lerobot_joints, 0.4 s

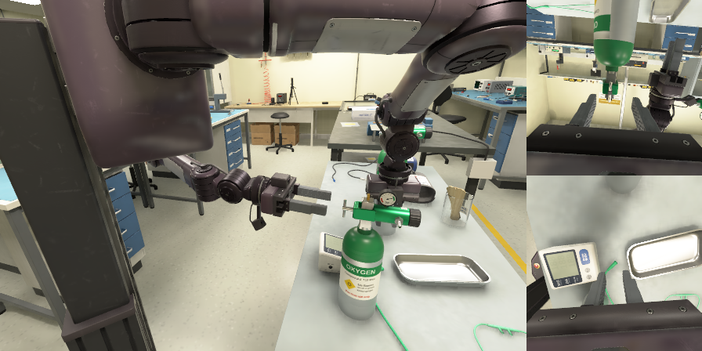R joints 88 27 -116 78 -61 3 -85, 538 -161 145, 3 2 -100, 73 -68 0, 26. L joints 1 27 -76 113 26 -4 8, 334 -149 255, 64 -77 -6, 77 64 0, 56. Torso joints 876. Base. Camera 3 -514 513, 43 82 -37, 88 -48 -5
{"right_j1.pos": 87.7, "right_j2.pos": 27.5, "right_j3.pos": -115.8, "right_j4.pos": 77.9, "right_j5.pos": -61.2, "right_j6.pos": 2.9, "right_j7.pos": -85.1, "right_grip.pos": 24, "left_j1.pos": 1.4, "left_j2.pos": 27.1, "left_j3.pos": -75.6, "left_j4.pos": 113.3, "left_j5.pos": 26.2, "left_j6.pos": -4.4, "left_j7.pos": 8.1, "left_grip.pos": 51, "t1.pos": 875.9, "forward.pos": 0.0, "left.pos": 0.0, "turn_left.pos": 0.0}

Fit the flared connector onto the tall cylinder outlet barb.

{"right_j1.pos": 83.1, "right_j2.pos": 27.9, "right_j3.pos": -113.7, "right_j4.pos": 76.5, "right_j5.pos": -61.1, "right_j6.pos": -0.6, "right_j7.pos": -69.0, "right_grip.pos": 24, "left_j1.pos": 1.4, "left_j2.pos": 27.2, "left_j3.pos": -75.6, "left_j4.pos": 113.3, "left_j5.pos": 26.2, "left_j6.pos": -4.4, "left_j7.pos": 8.1, "left_grip.pos": 51, "t1.pos": 876.0, "forward.pos": 0.0, "left.pos": -0.1, "turn_left.pos": 0.0}
